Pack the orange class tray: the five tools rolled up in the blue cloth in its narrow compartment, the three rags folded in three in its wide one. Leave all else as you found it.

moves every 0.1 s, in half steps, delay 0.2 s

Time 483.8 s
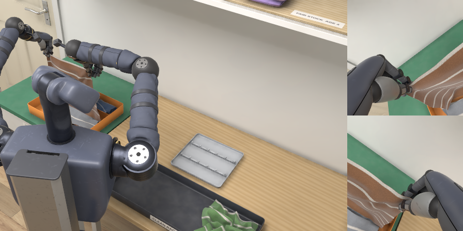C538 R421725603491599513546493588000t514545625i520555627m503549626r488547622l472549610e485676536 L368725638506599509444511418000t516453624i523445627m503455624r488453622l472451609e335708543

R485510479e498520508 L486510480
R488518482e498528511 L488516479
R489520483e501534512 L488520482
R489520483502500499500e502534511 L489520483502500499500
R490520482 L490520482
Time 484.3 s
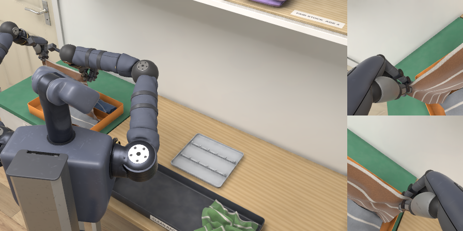C538 R417728597491599513546493588000t514545625i520555627m503549626r488547622l472549610e485681537 L364728632506599509444511418000t516453624i523445627m503455624r488453622l472451609e327712539

R489520481 L489518481
R488520482 L488520482
R488520482 L489520483
R490520482502500499500 L489522483502500499500
R490522482 L490520482
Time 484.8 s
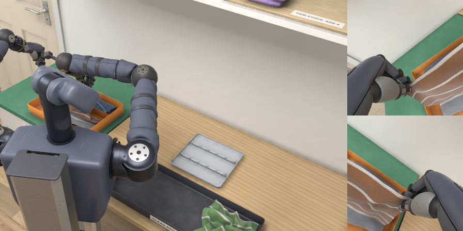C538 R414733592492599514546492588000t514545625i520555627m503549626r488547622l472549610e484687539 L361733627506599510444512418000t516453624i523445627m503455624r488453622l472451609e321716534

R489520483 L489520481
R488520482e493520505 L489518483
R489520481502500499500e495528506 L489520483501500497500
R489520483e496526505 L490520482
R489518483 L488520482
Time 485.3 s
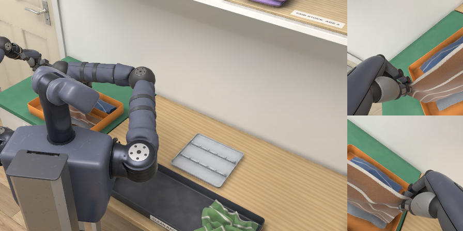C538 R411739588492599514546491588000t514545625i520555627m503549626r488547622l472549610e482690540 L358739623507599511444513418000t516453624i523445627m503455624r488453622l472451609e316720528

R489518483 L489518483
R495512489 L493510490
L499504496
hold
hold
